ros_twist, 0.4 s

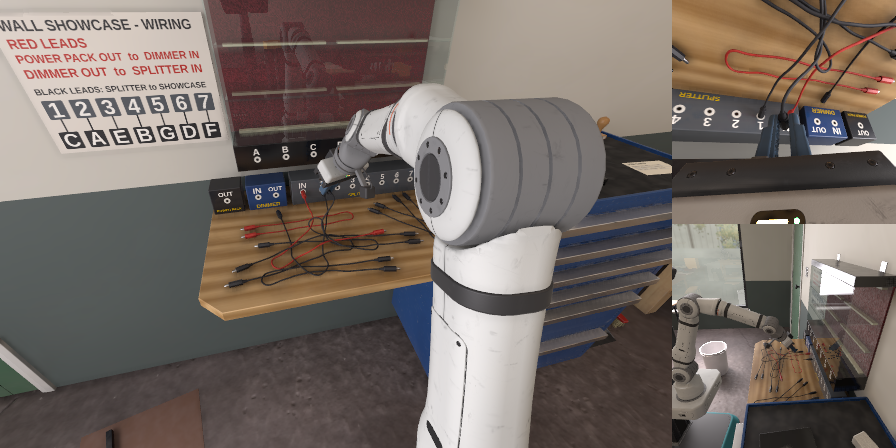R 667 89 110, 52 31 -80, -50 86 1, 11. Base. Camera 10 140 480, 80 -9 -59, -11 -99 0

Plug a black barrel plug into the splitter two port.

twist: {linear: {x: 0.129, y: -0.094, z: -0.113}, angular: {x: 0.01, y: -0.04, z: -0.79}}
gripper: {position: 0.000}
cmd_vel: {linear: {x: 0.000, y: 0.000}, angular: {z: 0.000}}
